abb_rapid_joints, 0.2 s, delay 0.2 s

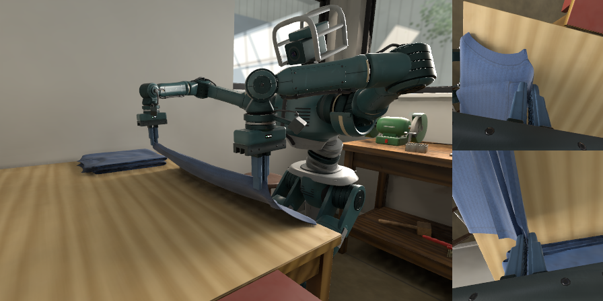R joints 115 51 -120 76 -71 87 -71, 518 -373 929, -6 1 -100, 100 2 -6, 5. L joints 114 44 -117 86 -70 84 -53, 509 270 926, -5 0 -100, 100 2 -5, 5. Torso joints 307. Base. Camera 886 675 1101, -56 -81 -19, -82 57 1
T_ROB_R: MoveAbsJ [115.1,51.2,-120.1,76.5,-71.2,87.1,-70.7], vmax, fine, tool0;
T_ROB_R: g_MoveTo 4.5;
T_ROB_L: MoveAbsJ [114.0,44.0,-117.0,85.8,-70.4,84.4,-52.8], vmax, fine, tool0;
T_ROB_L: g_MoveTo 4.6;
Set_torso [307.3];
Set_base [0.0,0.0,0.0];

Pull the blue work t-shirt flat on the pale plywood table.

T_ROB_R: MoveAbsJ [108.4,41.6,-118.9,59.3,-68.6,87.8,-78.0], vmax, fine, tool0;
T_ROB_R: g_MoveTo 6.4;
T_ROB_L: MoveAbsJ [109.4,35.8,-117.6,70.0,-67.9,84.9,-60.1], vmax, fine, tool0;
T_ROB_L: g_MoveTo 6.3;
Set_torso [306.2];
